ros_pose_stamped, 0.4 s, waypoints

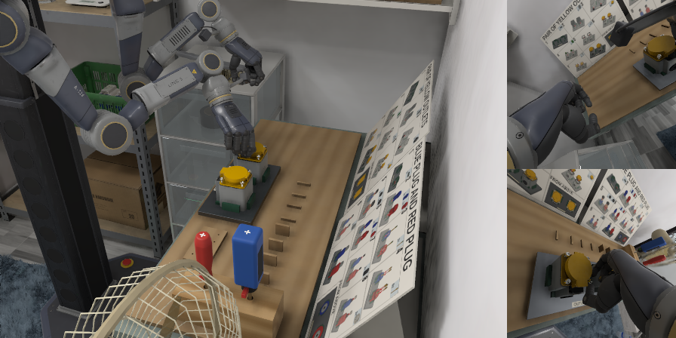R 439 71 99, -1 -13 -99, 87 -50 6, 8, tips 17 29 106, 18 61 108, 6 44 70, -10 41 63, -21 40 57. L 369 331 173, 0 0 -100, -100 0 0, 6, tips 18 -32 107, 18 -62 108, 6 -44 74, -10 -40 66, -22 -39 59. Base. Camera 817 -887 743, -28 78 -55, 95 33 -1
right_pose: {position: {x: 0.4392, y: 0.0713, z: 0.0991}, orientation: {x: 0.865, y: 0.498, z: -0.034, w: 0.053}}
right_gripper: {position: 0.0082}
right_thumb: {thumb_x: 0.0167, thumb_y: 0.0289, thumb_z: 0.1060}
right_index: {index_x: 0.0180, index_y: 0.0606, index_z: 0.1081}
right_middle: {middle_x: 0.0060, middle_y: 0.0438, middle_z: 0.0702}
right_ring: {ring_x: -0.0101, ring_y: 0.0409, ring_z: 0.0627}
right_little: {little_x: -0.0211, little_y: 0.0397, little_z: 0.0567}
left_pose: {position: {x: 0.3695, y: 0.3308, z: 0.1735}, orientation: {x: 0.708, y: -0.706, z: 0.000, w: 0.002}}
left_gripper: {position: 0.0064}
left_thumb: {thumb_x: 0.0177, thumb_y: -0.0317, thumb_z: 0.1067}
left_index: {index_x: 0.0180, index_y: -0.0623, index_z: 0.1079}
left_middle: {middle_x: 0.0062, middle_y: -0.0438, middle_z: 0.0740}
left_ring: {ring_x: -0.0099, ring_y: -0.0404, ring_z: 0.0662}
left_little: {little_x: -0.0217, little_y: -0.0394, little_z: 0.0591}
base: {forward: 0.0000, left: 0.0000, turn_left: 0.000}

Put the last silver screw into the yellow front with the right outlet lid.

right_pose: {position: {x: 0.4388, y: 0.0720, z: 0.1114}, orientation: {x: 0.865, y: 0.498, z: -0.034, w: 0.053}}
right_gripper: {position: 0.0081}
right_thumb: {thumb_x: 0.0169, thumb_y: 0.0297, thumb_z: 0.1066}
right_index: {index_x: 0.0180, index_y: 0.0599, index_z: 0.1078}
right_middle: {middle_x: 0.0059, middle_y: 0.0439, middle_z: 0.0702}
right_ring: {ring_x: -0.0102, ring_y: 0.0411, ring_z: 0.0626}
right_little: {little_x: -0.0214, little_y: 0.0397, little_z: 0.0573}
left_pose: {position: {x: 0.3695, y: 0.3309, z: 0.1734}, orientation: {x: 0.708, y: -0.706, z: 0.000, w: 0.002}}
left_thumb: {thumb_x: 0.0176, thumb_y: -0.0317, thumb_z: 0.1067}
left_index: {index_x: 0.0180, index_y: -0.0622, index_z: 0.1078}
left_middle: {middle_x: 0.0061, middle_y: -0.0440, middle_z: 0.0742}
left_ring: {ring_x: -0.0099, ring_y: -0.0405, ring_z: 0.0664}
left_little: {little_x: -0.0217, little_y: -0.0394, little_z: 0.0587}
base: {forward: 0.0000, left: 0.0001, turn_left: 0.000}
